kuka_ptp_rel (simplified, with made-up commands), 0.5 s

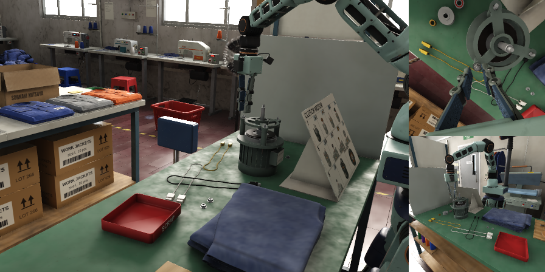R joints -16 45 -44 83 33 65 86, 582 -111 230, 0 0 -100, -87 49 1, 23. Torso joints 439. Base. Camera 64 1067 520, 48 -82 -31, -86 -51 5

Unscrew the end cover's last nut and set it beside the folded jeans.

PTP_REL {A1 0.23, A2 0.24, A3 0.27, A4 0.28, A5 0.32, A6 -0.35, A7 0.16}
